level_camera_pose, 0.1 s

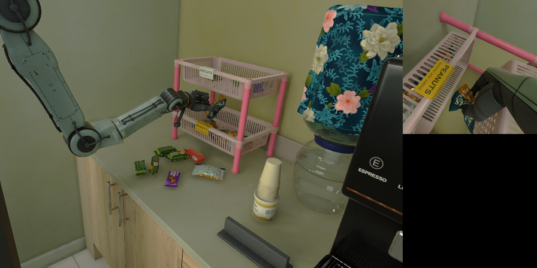R 85 405 1220, 93 24 27, -28 2 96, 4, tips 20 37 149, 21 69 151, 8 52 87, -14 49 78. Base. Camera 632, 3 40 91, 100 -8 0
R521601555593524527472502596004t500500500i500500500m500500500r500500500 B500500500

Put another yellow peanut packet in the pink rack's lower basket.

R528606561592529527472499596001t500503499i500497499r500500499
